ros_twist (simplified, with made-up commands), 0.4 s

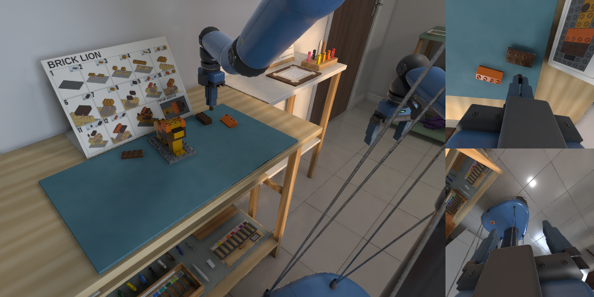R 247 -251 60, 0 0 -100, -21 -98 0, 94. L 661 158 70, 0 0 -100, 97 26 0, 8. Camera -216 516 539, 74 -34 -58, -41 -91 2

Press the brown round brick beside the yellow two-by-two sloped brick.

right_twist: {linear: {x: 0.000, y: 0.000, z: 0.000}, angular: {x: 0.00, y: 0.00, z: 0.00}}
right_gripper: {position: 0.094}
left_twist: {linear: {x: -0.059, y: 0.169, z: 0.090}, angular: {x: 0.00, y: -0.01, z: -0.02}}
left_gripper: {position: 0.000}
